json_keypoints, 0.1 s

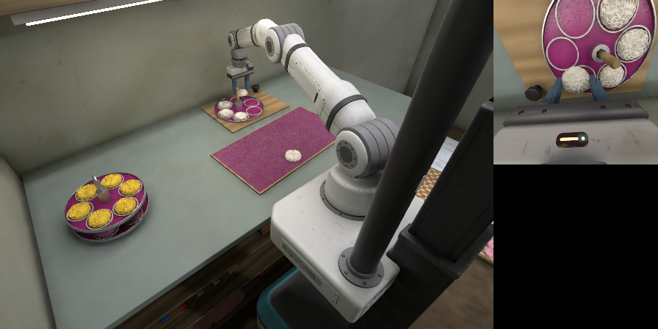R 789 -166 867, 0 0 -100, 3 100 0, 51. Base. Camera -183 499 1469, 61 -42 -67, -60 -80 -4
{"arm": {"points": [788.9, -166.1, 986.8, 788.1, -202.1, 866.9, 790.2, -130.8, 866.7]}, "base": [0.0, 0.0, 0.000]}

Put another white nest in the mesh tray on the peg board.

{"arm": {"points": [804.8, -154.8, 978.4, 803.2, -188.3, 858.2, 806.9, -119.9, 858.6]}}
